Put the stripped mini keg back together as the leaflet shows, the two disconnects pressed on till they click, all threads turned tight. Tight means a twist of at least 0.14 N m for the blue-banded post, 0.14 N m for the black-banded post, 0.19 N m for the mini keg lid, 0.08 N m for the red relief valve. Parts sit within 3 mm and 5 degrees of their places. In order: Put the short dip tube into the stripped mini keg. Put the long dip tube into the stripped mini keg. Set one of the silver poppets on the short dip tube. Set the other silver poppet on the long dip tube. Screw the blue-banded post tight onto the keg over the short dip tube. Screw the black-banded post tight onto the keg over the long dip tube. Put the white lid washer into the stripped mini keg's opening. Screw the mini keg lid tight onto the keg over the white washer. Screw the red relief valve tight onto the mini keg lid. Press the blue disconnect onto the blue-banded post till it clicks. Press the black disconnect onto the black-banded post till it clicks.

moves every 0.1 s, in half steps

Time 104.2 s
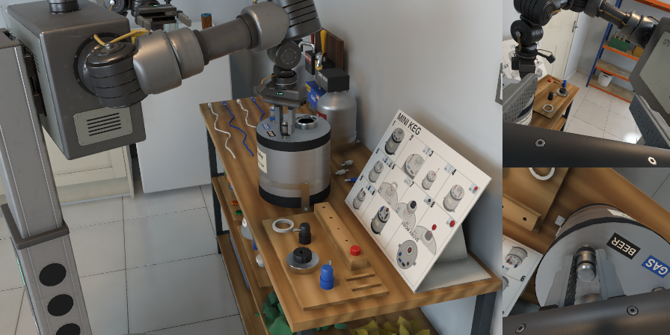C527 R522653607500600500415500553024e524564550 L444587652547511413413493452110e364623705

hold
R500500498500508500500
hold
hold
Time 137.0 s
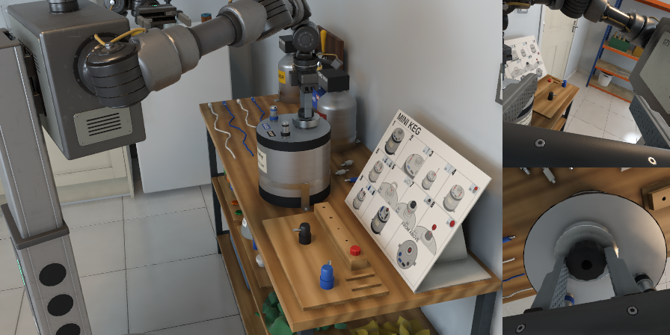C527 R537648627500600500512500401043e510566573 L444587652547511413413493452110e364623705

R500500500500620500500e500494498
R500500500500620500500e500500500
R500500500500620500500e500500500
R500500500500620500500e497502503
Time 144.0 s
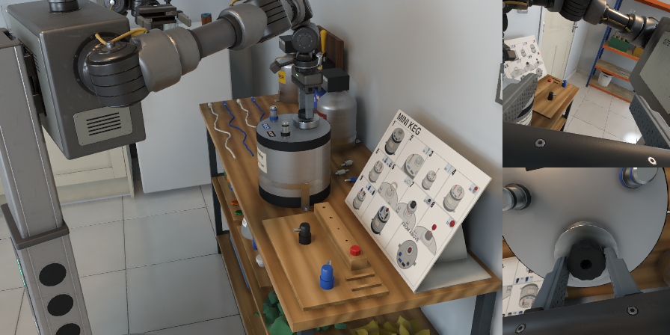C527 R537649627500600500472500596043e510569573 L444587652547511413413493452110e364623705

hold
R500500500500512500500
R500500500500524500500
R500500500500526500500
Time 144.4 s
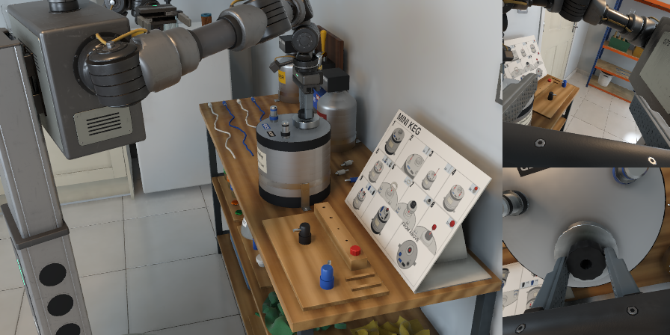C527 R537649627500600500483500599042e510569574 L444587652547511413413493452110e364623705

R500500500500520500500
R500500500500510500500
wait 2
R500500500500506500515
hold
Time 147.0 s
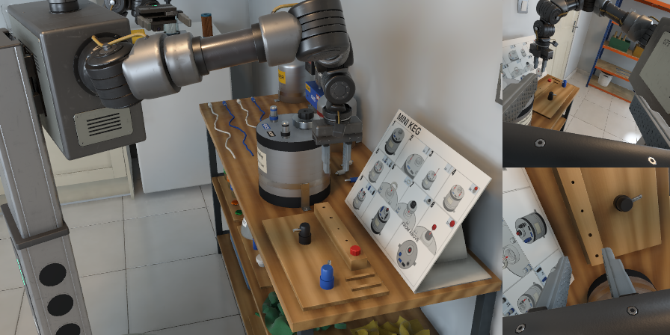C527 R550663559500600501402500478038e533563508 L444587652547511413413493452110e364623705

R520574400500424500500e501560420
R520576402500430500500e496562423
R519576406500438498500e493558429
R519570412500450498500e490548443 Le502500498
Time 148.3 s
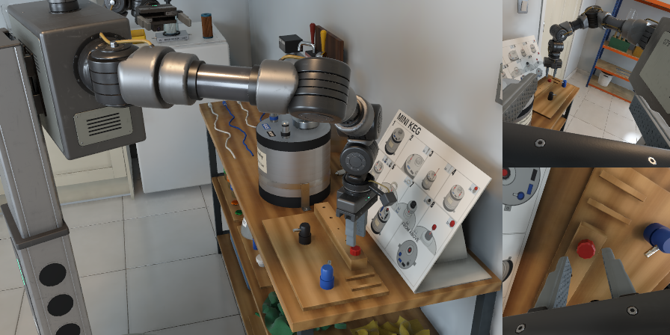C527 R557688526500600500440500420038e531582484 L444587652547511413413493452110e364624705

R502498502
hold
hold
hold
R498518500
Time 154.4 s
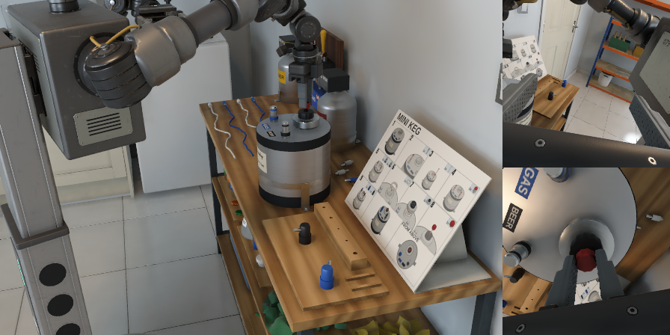C527 R537643627500600499552500585023e508555572 L444587652547511413413493452110e364624705

R500520500
hold
hold
R500508500
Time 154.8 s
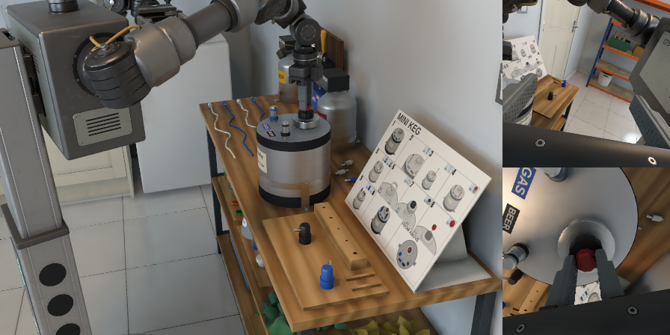C527 R537644627500600500552500585023e508556572 L444587652547511413413493452110e364624705

hold
R500508498500504500500
R500508498500522500500
R500508500500548502500
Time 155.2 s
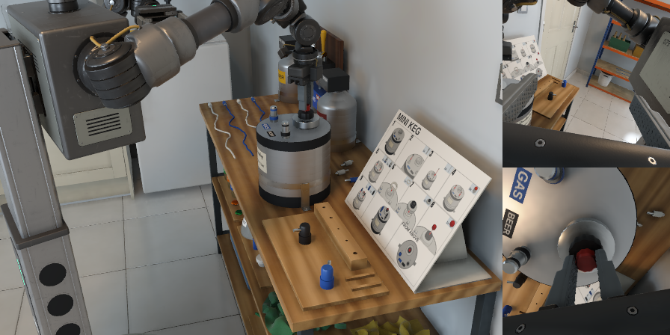C527 R537644627500600500557500582023e508556572 L444587652547511413413493452110e364624705

R500508500500578500500
R500508500500600500500
R500508500500612500500
R500506500500614500500
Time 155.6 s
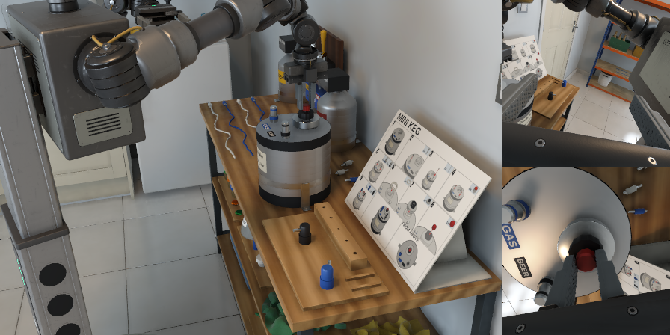C527 R537644627500600500596500529023e509560573 L444587652547511413413493452110e364624705

R500506500500614500500e501518504
R500506500500616500500e502510500
R500506500500616500500e500504502
R500506500500614500500e500504502
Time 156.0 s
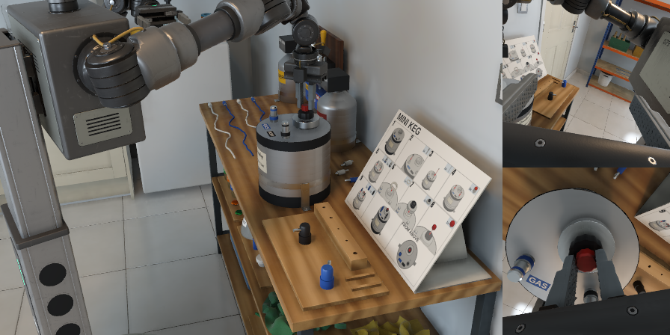C527 R537644627500600500581500441023e509563573 L444587652547511413413493452110e364624705

R500506500500616500500e500502502
R500506500500614500500e500500500
R500506500500614500500e500500500
R500506500498616500500e497502503
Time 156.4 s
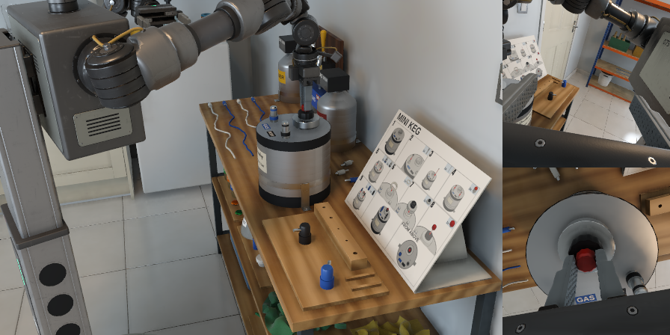C527 R537644627500600500512500401023e509562573 L444587652547511413413493452110e364624705

R500506500498614500500e500502500
R500506500500616500500
R500506500500616500500e500504502
R500504500500616500500e497498503
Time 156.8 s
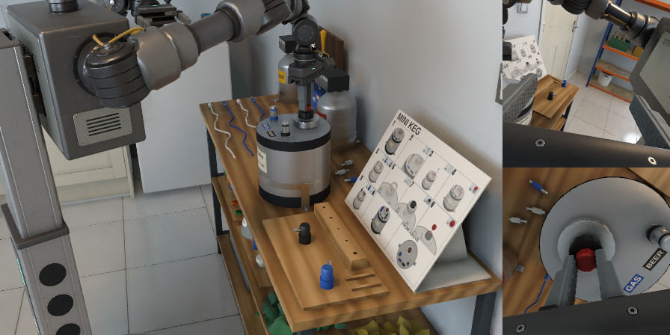C527 R537644627500600500435500424023e509563573 L444587652547511413413493452110e364624705

R500504500500614500500e500498500
R500504500500614500500e502504498
R500504500500616500500e500502502
R500504500500616500500e497498503
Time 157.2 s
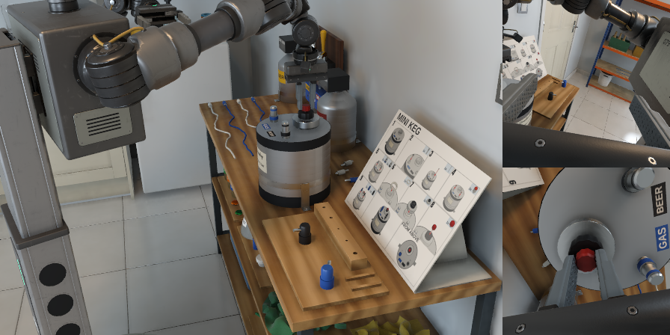C527 R537644627500600500401500486023e509562573 L444587652547511413413493452110e364624705

R500504500498616500500e497504503
R500504500500614500500e500504502
R500504500500616500500e502504498
R500504500500612500500e500504502
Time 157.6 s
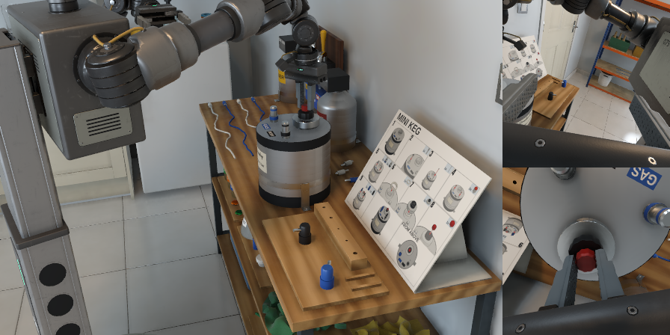C527 R537644627500600500429500571023e509562573 L444587652547511413413493452110e364624705

R500504500500596500500
R500504500498576500500
R500504500498544500500
R500502500500518500500
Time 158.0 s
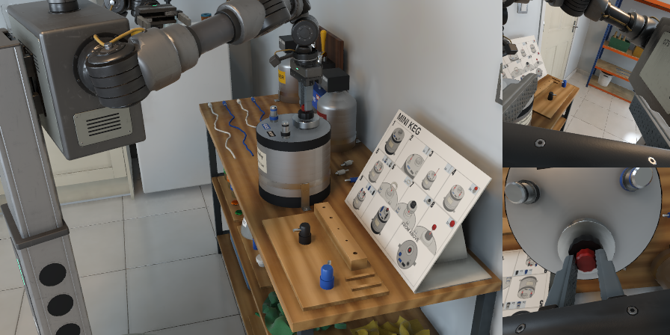C527 R537644627500600500468500595023e509565573 L444587652547511413413493452110e364624705

hold
hold
R500502500500500500510
hold
hold
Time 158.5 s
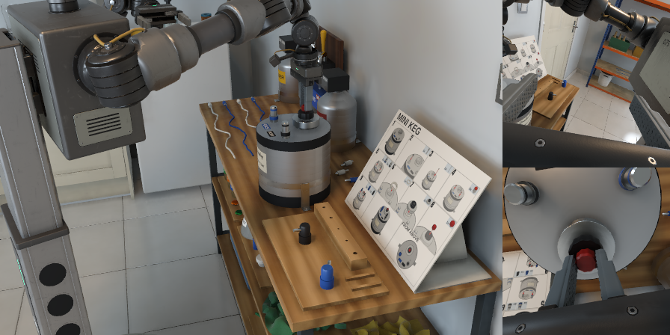C527 R537644627500600500468500595030e509565573 L444587652547511413413493452110e364624705

R500502500
R500500500500492500500
R500500500500450500500
R500498500500404500500
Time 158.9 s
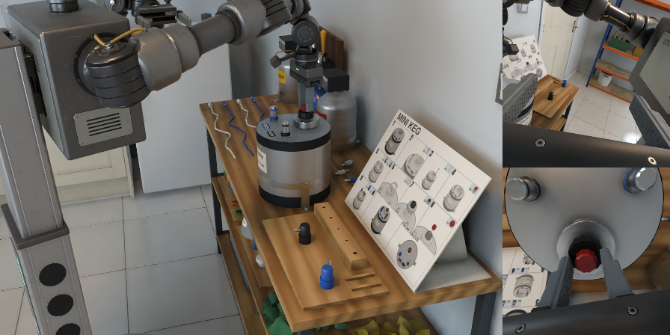C527 R537645627500600500455500589033e509564573 L444587652547511413413493452110e364624705

R500498498500382500500e497468495
R500498498500378500500
R498500498500378500500
R498500500500376500500e498492500
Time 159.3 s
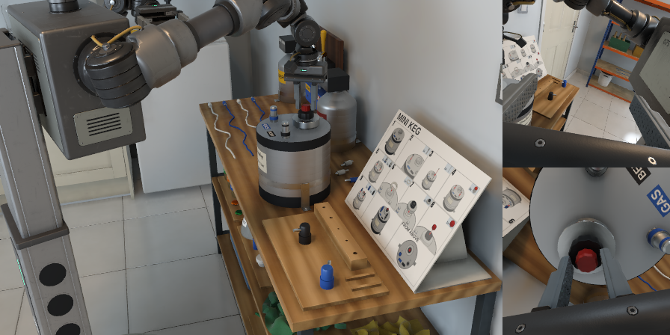C527 R537645627500600500403500522033e509558572 L444587652547511413413493452110e364624705

R500498500500378502500e500504500
R500500500500376502500e500504502
R502500500500378500500e500498498
R500500500500376500500e500500498
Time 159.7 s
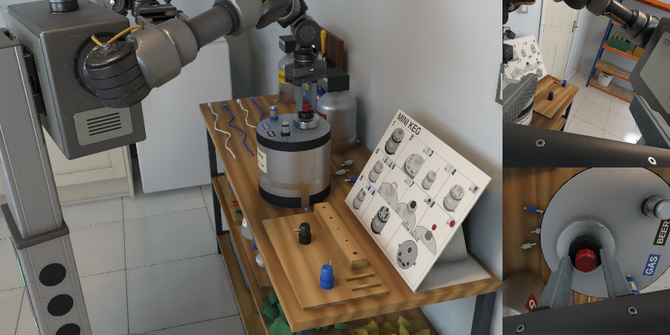C527 R537645627500600499422499438033e508558572 L444587652547511413413493452110e364624705

R500498498500376500500e500500500
R500498500500376500500e500498498
R500500500500378500500e500498500
R500500500500376502500e498496500
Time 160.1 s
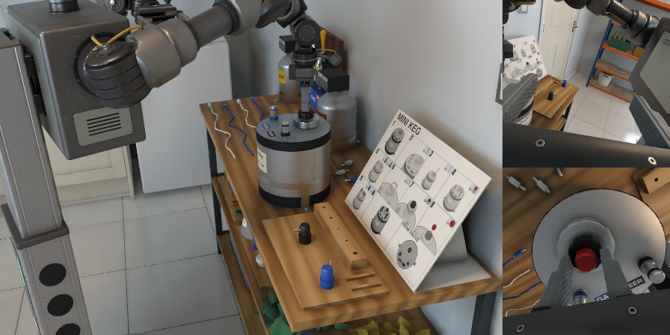C527 R537644627500600499488499401033e508558572 L444587652547511413413493452110e364624705

R500500500500376502500e498496500
R500500500502378500500e502500498
R500500500502376500500e502504500
R500500498500376500500e500502502
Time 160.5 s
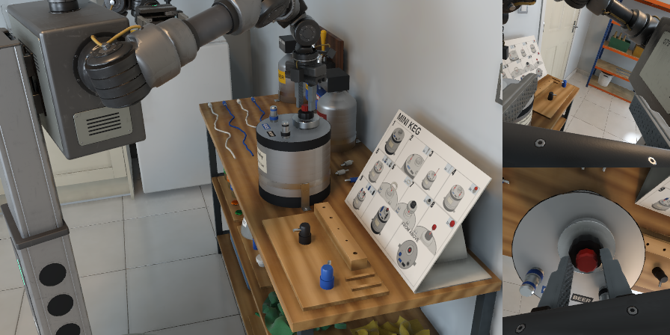C527 R537644627500600500578500437033e508558572 L444587652547511413413493452110e364624705

R500500498500378500500e500500500
R500498500500380500500e500498500
R500500500500400502500
R500500500500428502494e500500498
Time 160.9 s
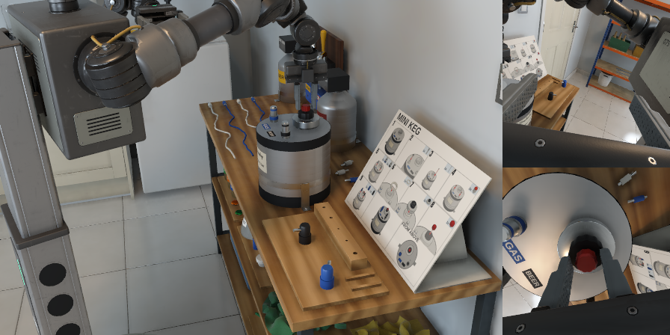C527 R537644627500600499599500515033e508557573 L444587652547511413413493452110e364624705

R500500500500460500500
R500500498
R500500500500498500494
hold
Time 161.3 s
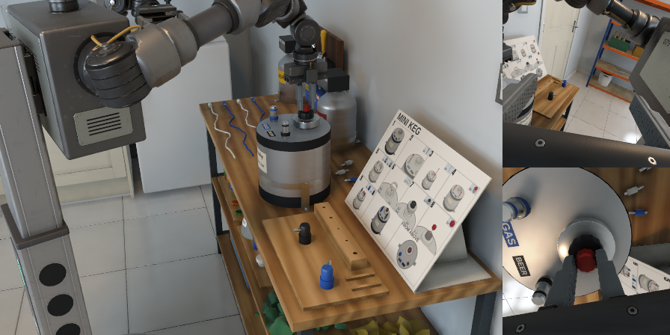C527 R537644627500600499595500532024e508558573 L444587652547511413413493452110e364624705

R500500500500500500494
hold
hold
R500500500502510500500
R500500500502550500500
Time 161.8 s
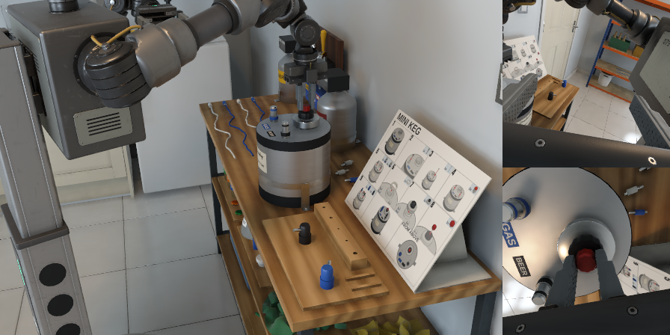C527 R537644627500600499595500530023e508558572 L444587652547511413413493452110e364624705

R500500500500594500500
R500500500500618500500
R500500500500622500500
R500500500500622500500e500506502
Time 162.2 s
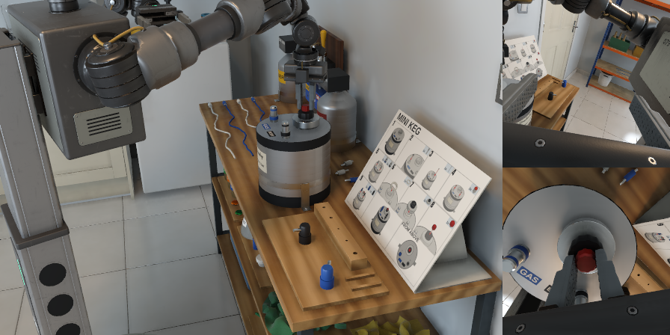C527 R537644627500600500590500456023e509563573 L444587652547511413413493452110e364624705

R500500500500624500500
R500500500500622500500e500498500
R500500500498622500500e498494500
R500500500498624498500e498496502
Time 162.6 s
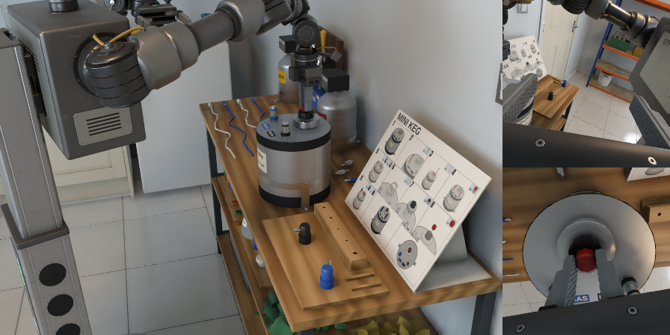C527 R537644627500600500533500405023e509562573 L444587652547511413413493452110e364624705

R500500500498622500500e500504500
R500500500500624500500e500498500
R500500500498624500500e500500498
R500500498498624500500e497502503
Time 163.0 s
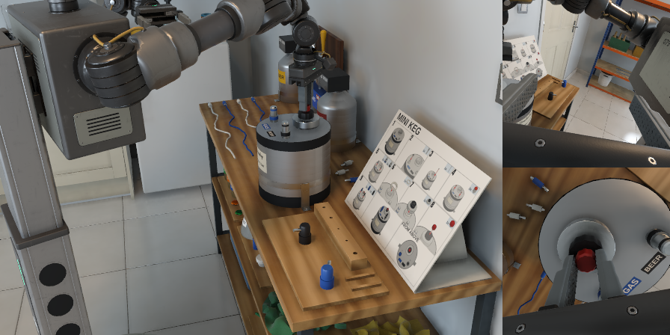C527 R537645627500600500438500421023e509562573 L444587652547511413413493452110e364624705

R500500500498622500500e498500502
R500500500500622500500e500500500
R500500500500624500500e500504502
R500500500500622500500e500498500
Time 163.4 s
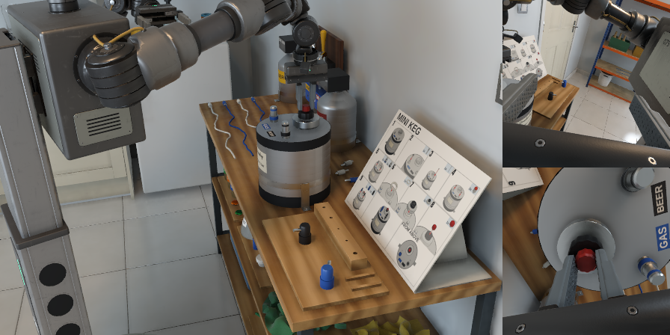C527 R537645627500600500400500498023e509563573 L444587652547511413413493452110e364624705

R500500500498624500500e498498502
R500500500498624500500e498500502
R500500500500620500500
R500500500500602500500e502510500
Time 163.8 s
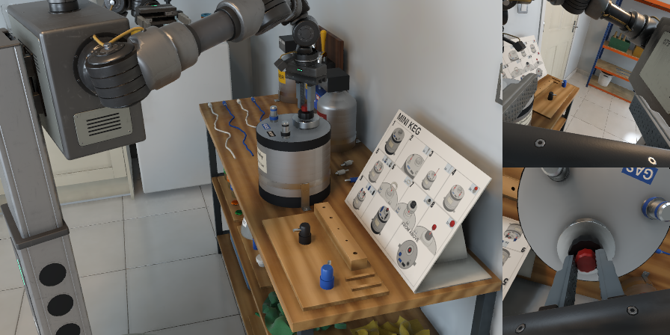C527 R537645627500600500428500569023e509563573 L444587652547511413413493452110e364624705

R500500500498578500500
R500500500498546500500
hold
hold
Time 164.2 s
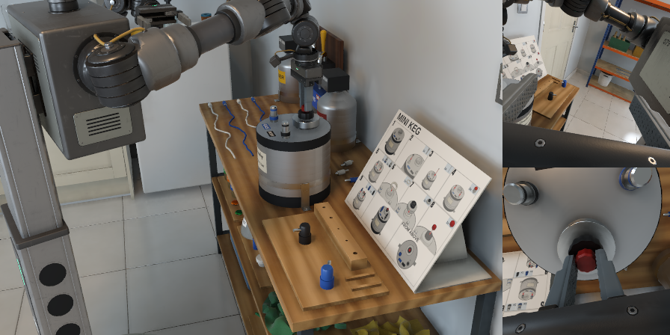C527 R537645627500600500468500595023e509565574 L444587652547511413413493452110e364624705

hold
R500500500500500500510
hold
hold
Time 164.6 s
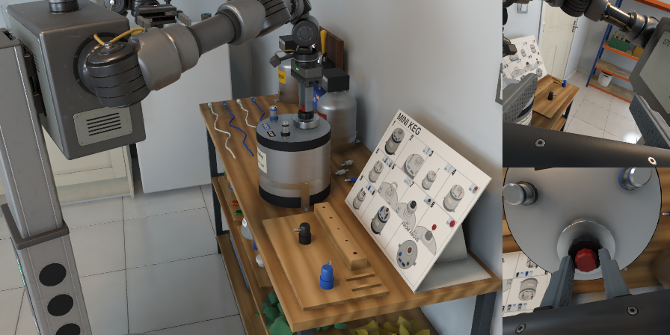C527 R537645627500600500469500595030e509565573 L444587652547511413413493452110e364624705

hold
R500500498500472500500
R500500498500424500500
R498498498500390500500
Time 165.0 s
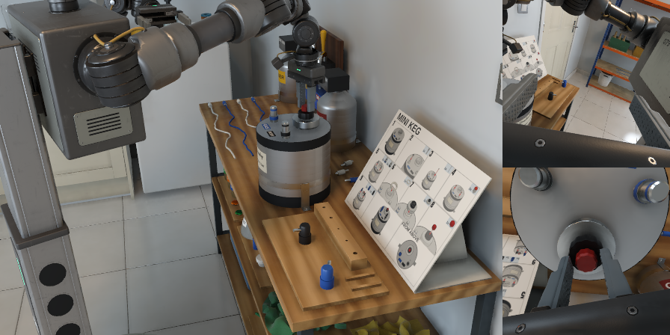C527 R537645627500600499438500578033e509564573 L444587652547511413413493452110e364624705

R498498500500380500500e497468493
R500498500500376500500
R500500498500376500500e499484496
R500500500500376502500e501498496
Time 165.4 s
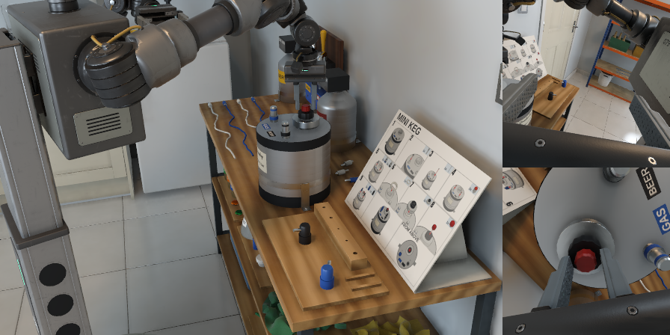C527 R537645627500600499401500511033e508558573 L444587652547511413413493452110e364624705

R502500500500378502500e500500498
R500500500500378500500e500500500
R500500500500376500500e500498498
R500500500500374500500e500500498
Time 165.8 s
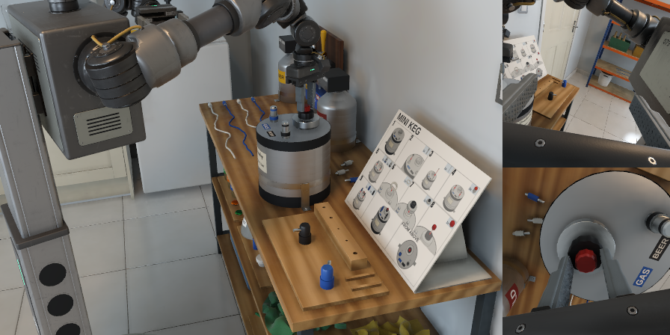C527 R537645627500600499437500423033e508558573 L444587652547511413413493452110e364624705

R500498500502376500500e503498497
R500500498500376502500e500500498
R500500498500374500500e500498500
R500500500500376500500e500500500
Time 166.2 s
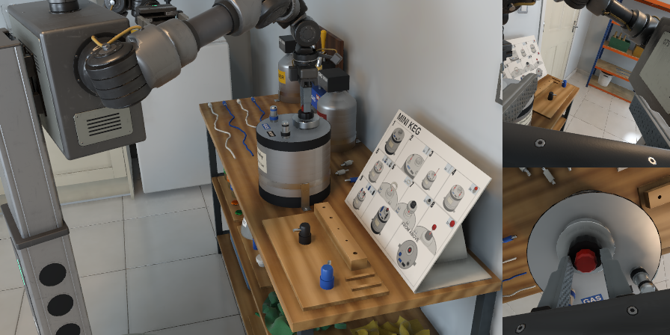C527 R537645627500600499510499401033e508558572 L444587652547511413413493452110e364624705

R500498500500376500500e500498500
R500500500500376500500e500500500
R500500500500376502500e500502498
R500500500500376502500e500502498
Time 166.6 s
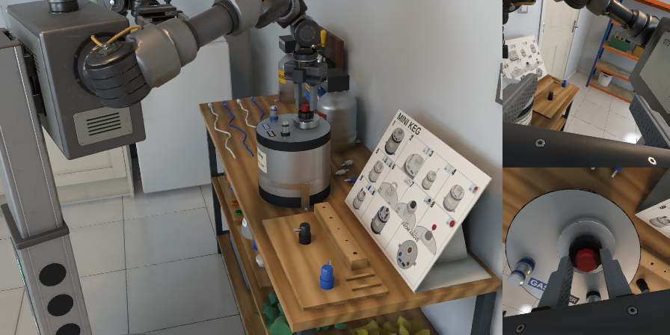C527 R537645627500600499590500456033e508558573 L444587652547511413413493452110e364624705

R500500500500376500500e500500500
R500500500500388500500
R500498498500412500500e500498500
R498498500500444502494
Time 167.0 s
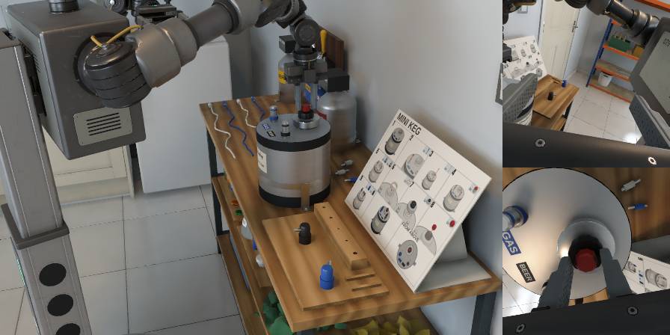C527 R537644627500600499597500526033e508558573 L444587652547511413413493452110e364624705

R500502498500476502500
hold
R500500500502500500494
hold
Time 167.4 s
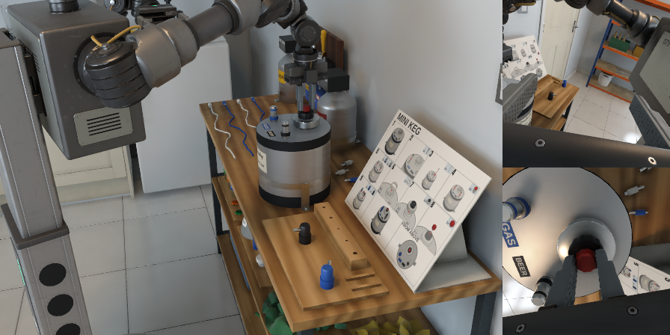C527 R537645627500600500595500532024e508558572 L444587652547511413413493452110e364624705

R500498500500500500494
hold
hold
R500498500500528500500
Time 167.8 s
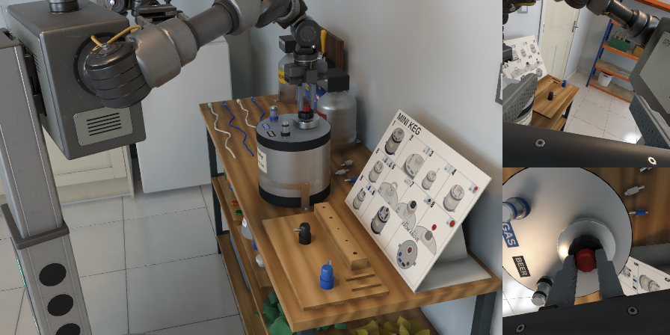C527 R537645627500600499595500531023e508558573 L444587652547511413413493452110e364624705

R500498500500574500500
R500498500500608498500
R500498500500620498500
R500498500500624498500e502512502
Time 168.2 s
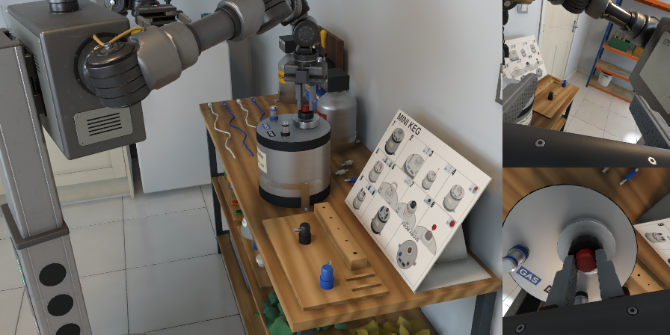C527 R537645627500600500590500456023e509562573 L444587652547511413413493452110e364624705

R500500500500622500500e500504502
R500500500500624498500e500498500
R500500500498622498500e497502503
R500500500498622500500e498498502
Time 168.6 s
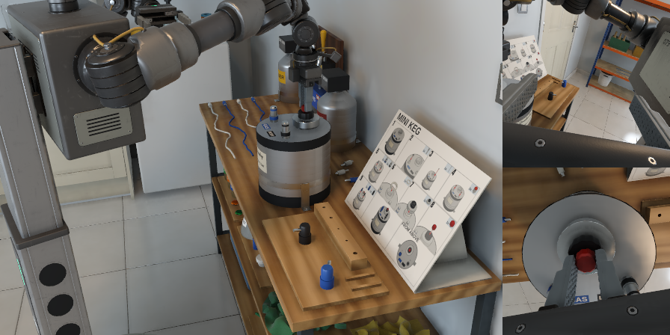C527 R537645627500600500533500406023e509563573 L444587652547511413413493452110e364624705

R500500500498624500500
R500500498498622500500e497500503
R500500498498622500500e498496502
R500500498498622500500e498498502
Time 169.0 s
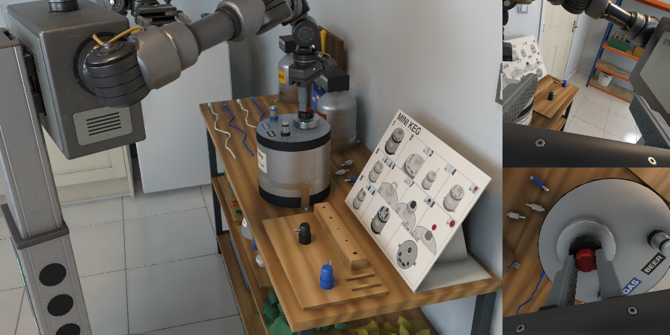C527 R537645627500600500438500421023e510562573 L444587652547511413413493452110e364623705

R500500498498624500500e497504503
R500500498500622500500e497498503
R500500498500622500500e497498503
R500500498500624500500e497502505
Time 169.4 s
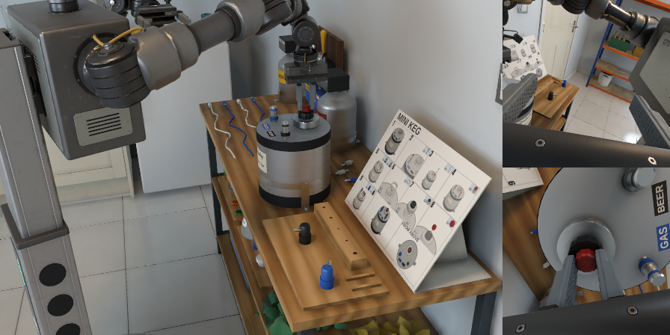C527 R537645627500600500400500498023e509563573 L444587652547511413413493452110e364624705

R500500498500624500500e500502502
R500500498500624500500e500498500
R500500498500624500500e497498503
R500500500498610500500
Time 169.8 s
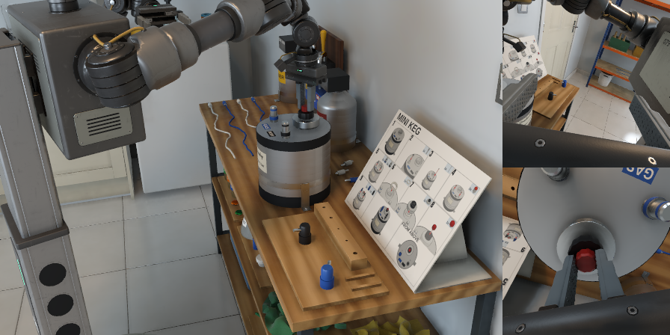C527 R537645627500600500435500576023e509563573 L444587652547511413413493452110e364624705

R500500500500592500500
R500500500500564500500
R500500498500530500500
hold
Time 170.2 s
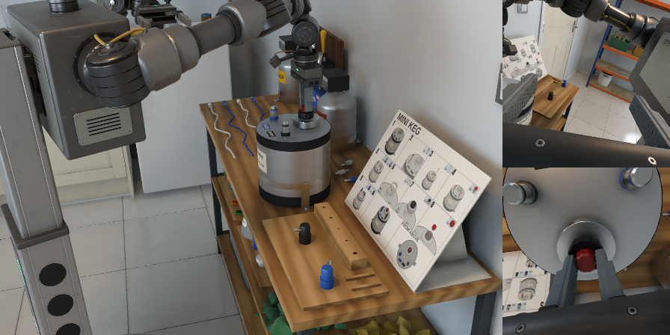C527 R537645627500600500468500595023e510565573 L444587652547511413413493452110e364624705

hold
R500500500498500500510
hold
R500500500500500500500
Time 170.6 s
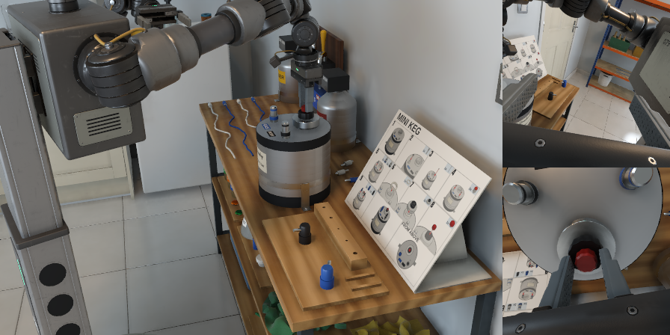C527 R537645627500600499468501595033e509565574 L444587652547511413413493452110e364624705

hold
R498500498500492500500
R498498498500450500500e501482494
R500498500500404500500
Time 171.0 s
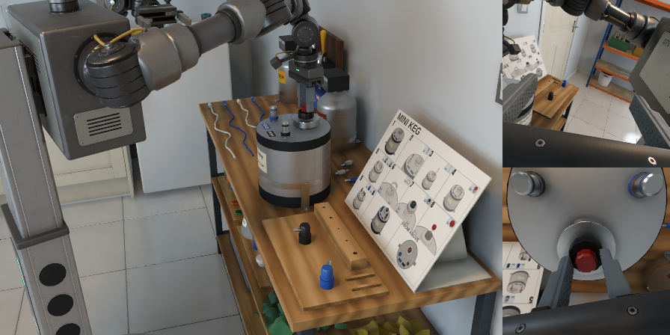C527 R537645627500600499447500585033e509564573 L444587652547511413413493452110e364624705

R500498500500380500500
R500500500500376500500
R500500498500378502500
R500500500500378502500e496488501
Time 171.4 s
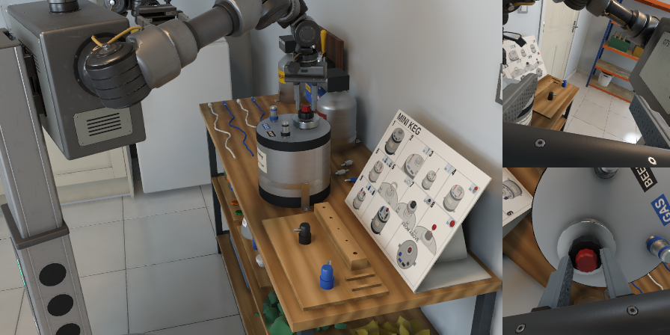C527 R537645627500600499401500512033e508559573 L444587652547511413413493452110e364624705

R500500500502376500500e500494500
R500500500502376500500e502500498
R500498498500376500500e500500500
R500500500500376500500e500500500
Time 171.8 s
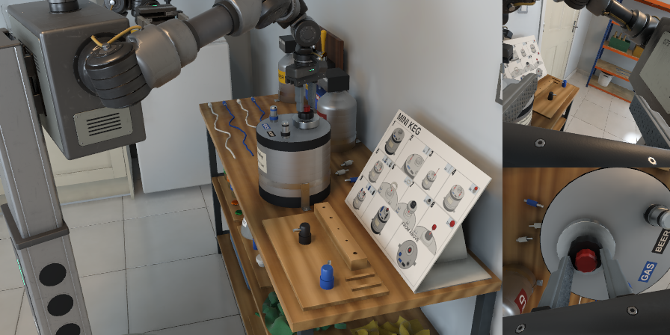C527 R537645627500600499429500430033e508559572 L444587652547511413413493452110e364624705

R500500500500376500500e500500500
R500500498500376500500e500500500
R500500498500376500500e500500500
R500498500500376500500e500498500
